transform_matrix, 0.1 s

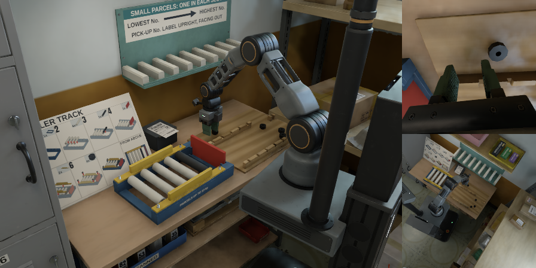R 541 -130 59, 0 0 -100, 0 -100 0, 40. Base. Camera -284 970 852, 54 -67 -51, -78 -63 1
matrix: 1.000 -0.002 0.000 0.541 -0.002 -1.000 0.002 -0.130 0.000 -0.002 -1.000 0.059; gripper: 0.040
base: 0.000 0.000 0.000

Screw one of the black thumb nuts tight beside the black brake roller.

matrix: 0.946 0.324 0.002 0.547 0.324 -0.946 -0.001 -0.153 0.001 0.002 -1.000 0.059
